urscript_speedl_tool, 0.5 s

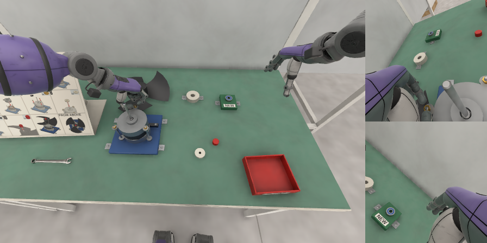R 301 328 391, 0 100 0, -15 0 99, 96, tips 15 -12 123, 21 106 124, 4 106 125, -13 107 122. L -178 446 380, -2 100 -8, -83 -6 -56, 6, tips 18 -32 106, 18 -62 108, 6 -43 74, -10 -40 66. Base. Head 4 55. Camera 537, 0 82 57, 100 0 0

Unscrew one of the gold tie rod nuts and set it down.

speedl(in_tool([0.000, 0.000, 0.000, 0.00, 0.00, 0.00]), a=5) # right
rq_move(0) # right
set_thumb([0.000, 0.000, 0.000]) # right
set_index([0.000, 0.000, 0.000]) # right
set_middle([0.000, 0.000, 0.000]) # right
set_ring([0.000, 0.000, 0.000]) # right
speedl(in_tool([0.004, -0.004, -0.002, -0.09, -0.09, 1.70]), a=5) # left
rq_move(240) # left
set_thumb([0.000, 0.000, 0.000]) # left
set_index([0.000, 0.000, 0.000]) # left
set_middle([0.000, 0.000, 0.000]) # left
set_ring([0.000, 0.000, 0.000]) # left
set_base([0.000, 0.000, 0.000])
set_head([0.00, 0.00])
